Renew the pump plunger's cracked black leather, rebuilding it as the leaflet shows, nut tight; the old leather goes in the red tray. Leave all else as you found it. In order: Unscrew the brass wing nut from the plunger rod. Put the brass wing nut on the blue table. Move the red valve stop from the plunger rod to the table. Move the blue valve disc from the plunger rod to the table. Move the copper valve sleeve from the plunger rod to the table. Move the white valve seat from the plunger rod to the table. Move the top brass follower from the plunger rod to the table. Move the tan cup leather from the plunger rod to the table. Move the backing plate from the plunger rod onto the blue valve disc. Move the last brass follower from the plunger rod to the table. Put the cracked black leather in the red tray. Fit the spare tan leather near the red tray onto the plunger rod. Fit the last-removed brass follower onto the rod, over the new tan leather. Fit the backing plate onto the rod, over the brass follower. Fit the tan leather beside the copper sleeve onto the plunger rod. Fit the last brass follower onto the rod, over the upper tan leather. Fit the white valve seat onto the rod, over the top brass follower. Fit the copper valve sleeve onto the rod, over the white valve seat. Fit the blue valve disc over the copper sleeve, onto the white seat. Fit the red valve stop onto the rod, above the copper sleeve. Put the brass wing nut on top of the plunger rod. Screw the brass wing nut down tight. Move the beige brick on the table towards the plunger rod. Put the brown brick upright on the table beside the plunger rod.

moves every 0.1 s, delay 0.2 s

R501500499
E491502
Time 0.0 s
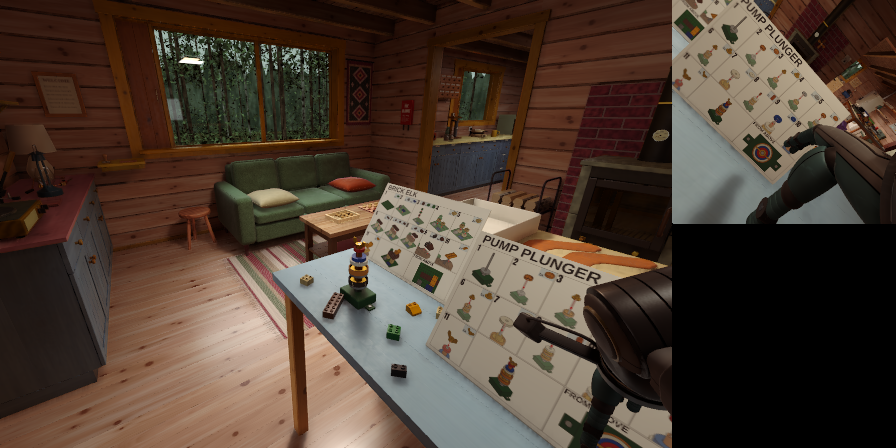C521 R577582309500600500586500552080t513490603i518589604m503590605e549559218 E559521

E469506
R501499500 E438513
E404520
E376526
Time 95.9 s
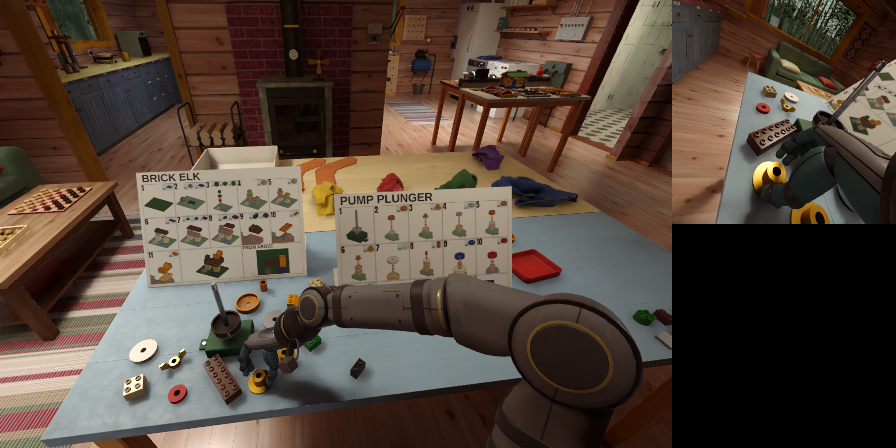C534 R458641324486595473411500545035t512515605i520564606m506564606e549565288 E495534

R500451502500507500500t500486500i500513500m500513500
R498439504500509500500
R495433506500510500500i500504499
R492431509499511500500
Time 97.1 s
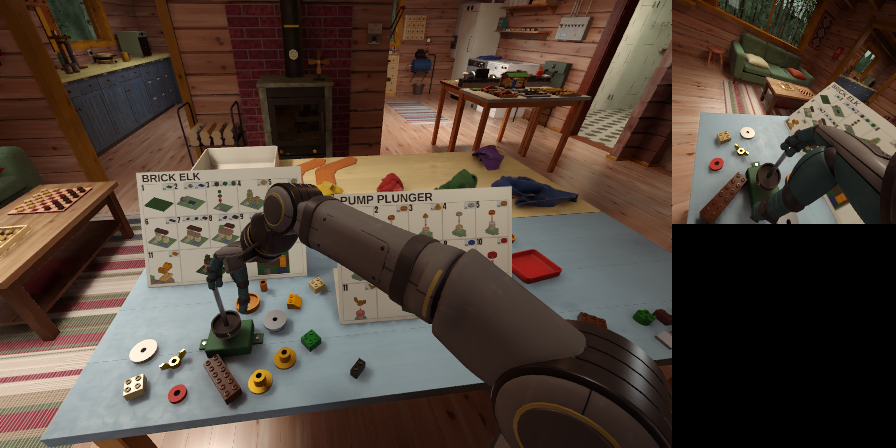C534 R450594333480595477426501567069t512498605i520580605m506580606e535556272 E495534

R480510522500507500500
R481533520500509500500
R485554515500510500500
R490565510500511500500
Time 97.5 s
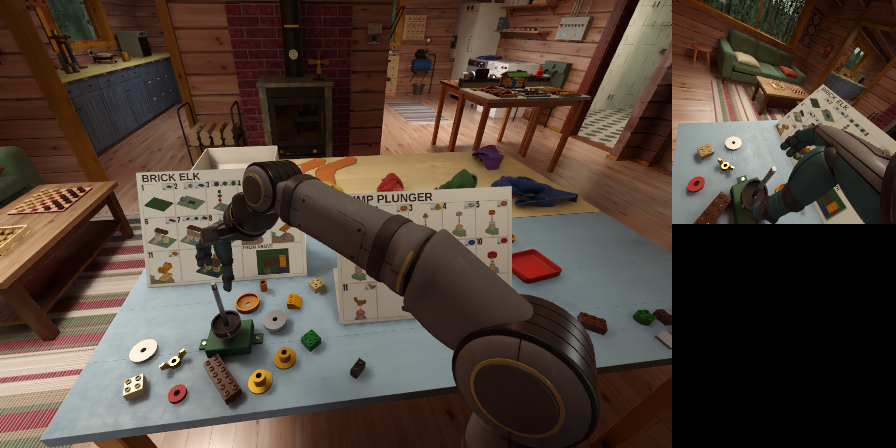C534 R443590340478595479431500572069t512498605i520580605m506580606e532559282 E495534

R495566506501511500500
R498563503501510500500
R500552501501508500500
R501540501500506501500
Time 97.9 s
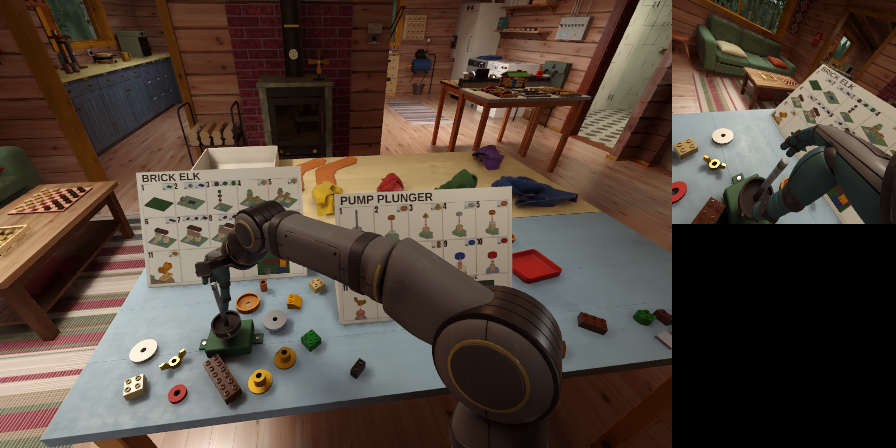C534 R439609345476595481440500580069t512498605i520580605m506580606e529560285 E495534

R501525500
R501513500
hold
hold
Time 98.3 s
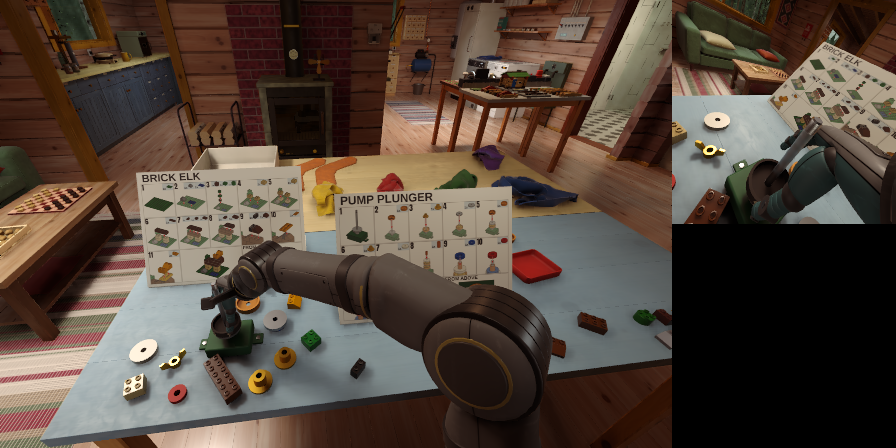C534 R439624345474595483446500584069t512498605i520580605m506580606e528561286 E495534

hold
R501500501
R501504501
R501509501
R500509500
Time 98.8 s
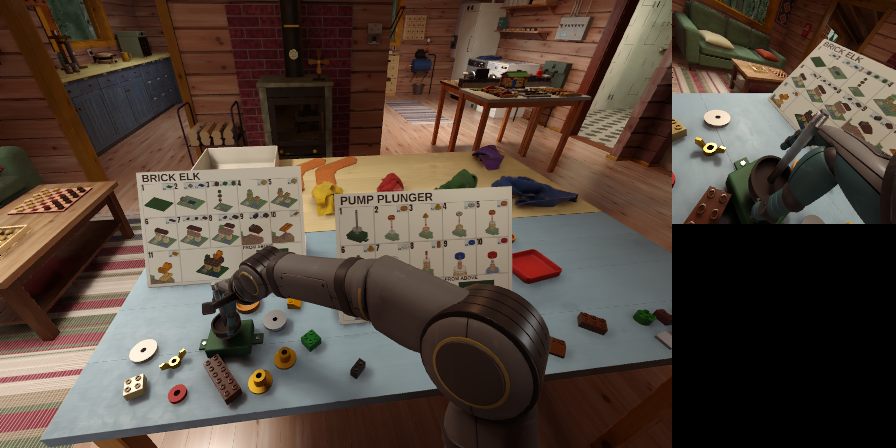C534 R439626345473595484447500585069t512498605i520580605m506580606e527561286 E495534

R500507500
hold
hold
hold
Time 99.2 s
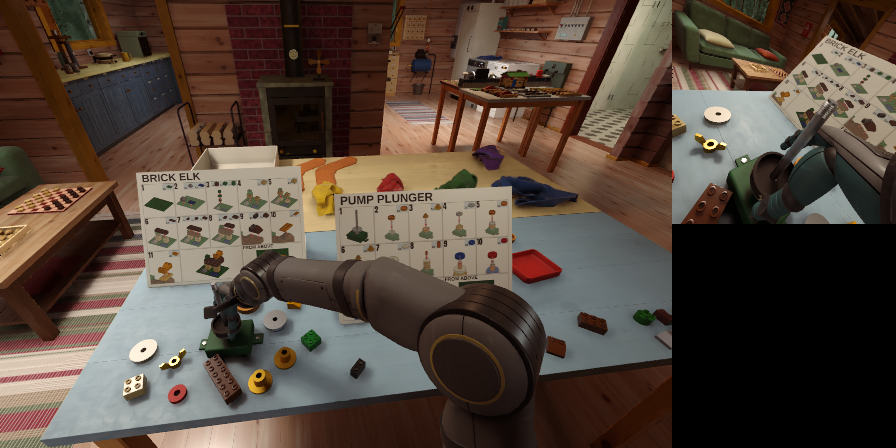C534 R439628345474595484447500585069t512498605i520580605m506580606e527561287 E495534

Rt500501500i500496501m500498500
Rt500504500i500494501m500496500
Ri500495500
Rt500504500m500495500
Rt500503500i500498500m500495500
